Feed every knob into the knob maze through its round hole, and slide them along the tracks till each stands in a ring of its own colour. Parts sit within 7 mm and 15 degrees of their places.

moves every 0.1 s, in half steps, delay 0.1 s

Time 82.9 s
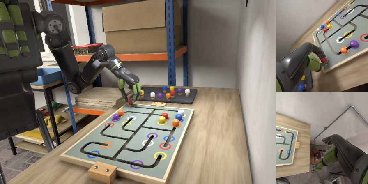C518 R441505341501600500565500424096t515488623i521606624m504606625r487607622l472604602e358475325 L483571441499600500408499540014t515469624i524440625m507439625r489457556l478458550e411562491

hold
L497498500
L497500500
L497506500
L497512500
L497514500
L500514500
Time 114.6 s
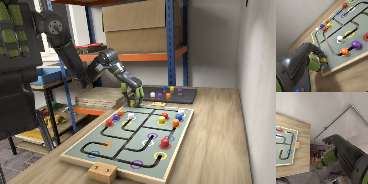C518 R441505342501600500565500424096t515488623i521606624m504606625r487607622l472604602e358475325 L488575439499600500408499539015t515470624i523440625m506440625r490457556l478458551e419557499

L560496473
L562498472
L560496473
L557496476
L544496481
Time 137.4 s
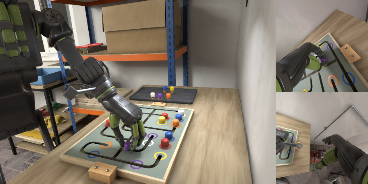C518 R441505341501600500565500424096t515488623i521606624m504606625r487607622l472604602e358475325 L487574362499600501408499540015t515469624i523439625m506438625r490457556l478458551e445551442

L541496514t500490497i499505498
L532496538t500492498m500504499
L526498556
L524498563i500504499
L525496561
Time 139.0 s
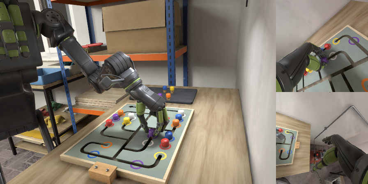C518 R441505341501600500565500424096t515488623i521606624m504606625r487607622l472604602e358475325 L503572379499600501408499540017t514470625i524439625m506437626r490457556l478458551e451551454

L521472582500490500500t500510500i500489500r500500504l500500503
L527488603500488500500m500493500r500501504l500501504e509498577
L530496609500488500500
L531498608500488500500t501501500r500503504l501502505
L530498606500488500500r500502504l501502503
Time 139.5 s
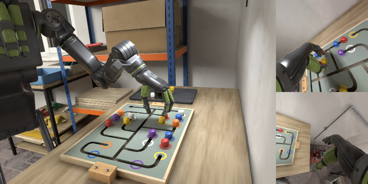C518 R441505342501600500565500424096t515488623i521606624m504606625r487607622l472604602e358475325 L510566403499600500405499531039t514480624i524427625m506426626r490458561l478459555e453549474

L529496605501486502500r500501504l501501503
L529496605501486502500
L530498606502488499500r500500502l500500501
L528498607502488499500
L528498607500488500500
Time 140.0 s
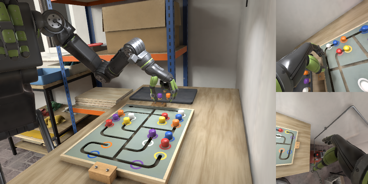C518 R441505341501600500565500424096t515488623i521606624m504606625r487607622l472604602e358475325 L517567428499600500402499521039t515481625i524427625m506426626r490460565l478461559e450548489

L530498606500488500500
L529498605502488499500
L529496605502486499500
L529496605500486500500
L527498606500488500500
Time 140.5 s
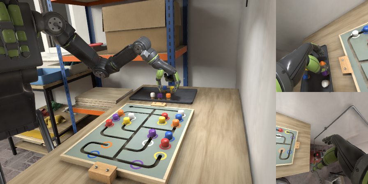C518 R441505341501600500565500424096t515488623i521606624m504606625r487607622l472604602e358475325 L526567460499600500400499508039t515481625i524427625m506426626r490460566l478461559e444544504

L528498607502488499500
L528498600502488499500
L520506578502490499500
L512512551502494499500
L504510525
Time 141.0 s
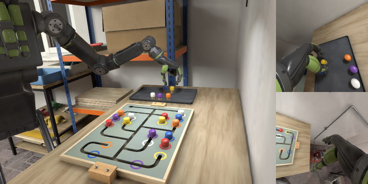C518 R441505342501600500565500424096t515488623i521606624m504606625r487607622l472604602e358475325 L534568485499600500400499498039t515481625i524427625m506426626r490460566l478461559e441542509

hold
hold
L497496500
L497500500t500493500i500505501m500507500
L497512500t500487500i500511501m500513500
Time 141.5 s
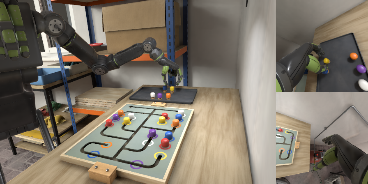C518 R441505341501600500565500424096t515488623i521606624m504606625r487607622l472604602e358475325 L534569487499600501400499498039t515480625i524427625m506426626r490460566l478461559e441542510

L497524500t500488500i500512500m500513500
L497524500t500497499i499503499m500503499l501500500
L497518500t500493498i499505498m500504498r500500499l501500499
L497510500t500498499i500503499m500503499r500499500l501500500
Lt500494499i500505499m500505499r500500499l500500499
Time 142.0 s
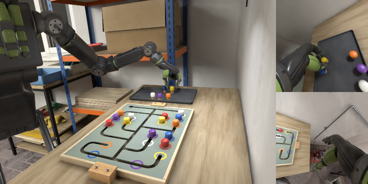C518 R441505341501600500565500424096t515488623i521606624m504606625r487607622l472604602e358475325 L534575487499600501400499498016t515469624i523437625m507438625r490460565l479461559e440544509

Lt501490498i499506499m499506499r500500497l500500497
L497496500t501488497m499506498l501500497
L497476500t502488497i499506499r500500497
L492454496t502488496m500506497r500500497l501499498
L473440478500506500500l500500498
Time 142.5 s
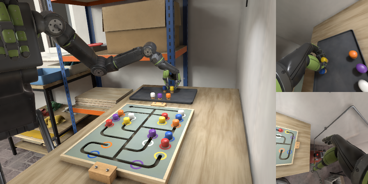C518 R441505341501600500565500424096t515488623i521606624m504606625r487607622l472604602e358475325 L534572487499600501400499498014t515468624i524439626m506440625r490460562l479461556e440543509

L448442457500512500500i499507498r500500497l500500498e491494515
L430462440500516500500t500488497m500506498r500499497l500500498
L420484433498518501500
L417496430498520501500
L416498429500520500500r500499498l500499499
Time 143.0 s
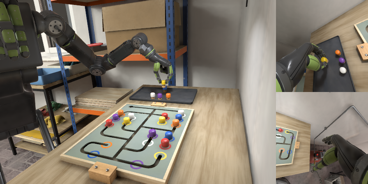C518 R441505341501600500565500424096t515488623i521606624m504606625r487607622l472604602e358475325 L518562473499600500401499510014t515468624i524439626m506440625r490459558l479460553e434545511

L416498429500520500500
L416498429500522503500
L416500429498522501500t501489497r499499499l500499499
L417504430500520500500
L419512432500518500500e482510496
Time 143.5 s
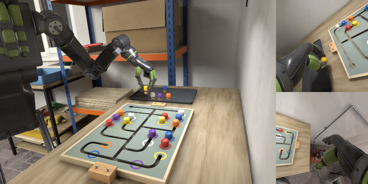C518 R441505341501600500565500424096t515488623i521606624m504606625r487607622l472604602e358475325 L496563453500600501404500529014t515468624i524439626m506440625r490458556l478459551e427549510

L425522437498518501500
L448532457498512501500
L473536478498506501500
L488524491
L496508498500502500500
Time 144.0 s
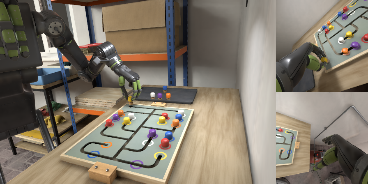C518 R441505341501600500565500424096t515488623i521606624m504606625r487607622l472604602e358475325 L483569442499600500408499539014t516468624i524439626m506440625r489458556l478459551e422551509

hold
hold
hold
L500498503
L500504503
L498512501
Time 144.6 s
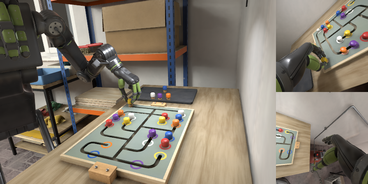C518 R441505341501600500565500424096t515488623i521606624m504606625r487607622l472604602e358475325 L483571442499600500408499540014t516468624i524439626m506440625r489458556l478459551e421551509

L497516500
L499514498
L511506494
L524500489
L541496481
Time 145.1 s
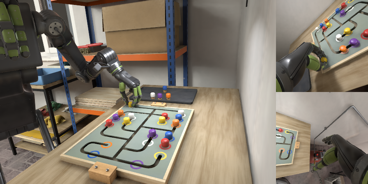C518 R441505342501600500565500424096t515488623i521606624m504606625r487607622l472604602e358475325 L485574441499600500408499540014t516468624i524439626m506440625r489458556l478459551e421552508

L554496475
L563496473t500489497m500505498r500499500
L565496472
L562496472
L556496474
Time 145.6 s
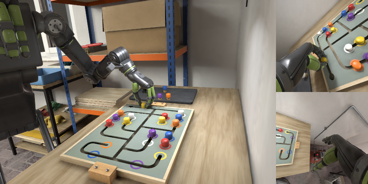C518 R441505341501600500565500424096t515488623i521606624m504606625r487607622l472604602e358475325 L501574434499600501408499540014t515468624i524439626m506440625r490457556l478459551e436552499

L539498482
L522496486
L499496476
L482496458
L471498444
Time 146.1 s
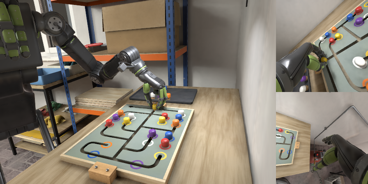C518 R441505342501600500565500424096t515488623i521606624m504606625r487607622l472604602e358475325 L508574428499600501408499540014t515468624i524439626m506440625r490457556l478459551e442552493

L469496435t500490497i498506498
L468496433
L468498433
L468498433t500488497
L468498433t500488496
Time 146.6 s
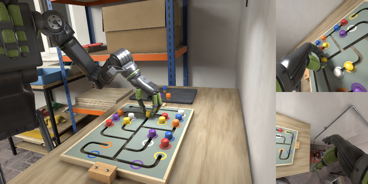C518 R441505341501600500565500424096t515488623i521606624m504606625r487607622l472604602e358475325 L500574410499600501408499540014t515469624i523439625m506440625r490457556l478459551e443555479

L468496433i499507498
L465496433
L468498433
L470498432
L471498434
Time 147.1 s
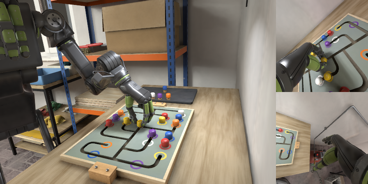C518 R441505341501600500565500424096t515488623i521606624m504606625r487607622l472604602e358475325 L492574392499600501408499540014t515469624i524439626m506440625r490457556l478459551e442557464

L469496435
L468496433
L468498433
L468498433
L467496435e505484451
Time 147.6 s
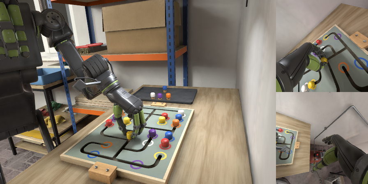C518 R441505341501600500565500424096t515488623i521606624m504606625r487607622l472604602e358475325 L484574374499600501408499540014t515469624i524439626m506440625r490457556l478459551e440557448

L468496433e521476458
L472498435e529470459
L473496440e529468462
L476496450e527468466
L491498469e524476479
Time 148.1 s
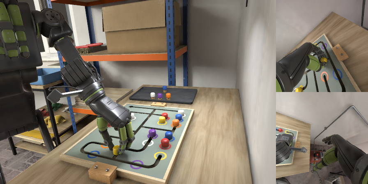C518 R441505341501600500565500424096t515488623i521606624m504606625r487607622l472604602e358475325 L477574358500600501408499540014t515469624i524439626m506440625r490457556l478459551e445551440

L510496484t502488497e521482488
L532496485e519480488
L551496481
L561498475
L565498472
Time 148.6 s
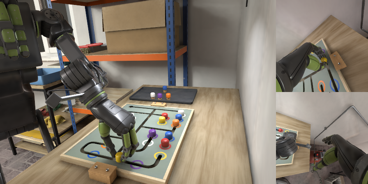C518 R441505341501600500565500424096t515488623i521606624m504606625r487607622l472604602e358475325 L484574350499600501408499540014t515469624i524439626m506440625r490457556l478459551e451543433

L565496472
L561496475
L553496489
L542496508
L532498531t500490497i499506498
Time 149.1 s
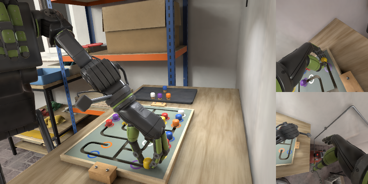C518 R441505341501600500565500424096t515488623i521606624m504606625r487607622l472604602e358475325 L501574345499600501409499540014t515469624i524439626m506440625r490457556l478459551e455536428

L526498546t500492498i499505498m500504498
L517498545
L510496533
L505496519m500503499
hold
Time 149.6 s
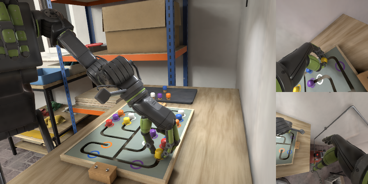C518 R441505342501600500565500424096t515488623i521606624m504606625r487607622l472604602e358475325 L506574354500600500409499540014t515469624i524439625m506440625r490457556l478459551e458538436

hold
hold
Lt500496499i499502499m500502499
L500492500t501500500i500501500m500501500
L498474501t500502500i500498500m500498500
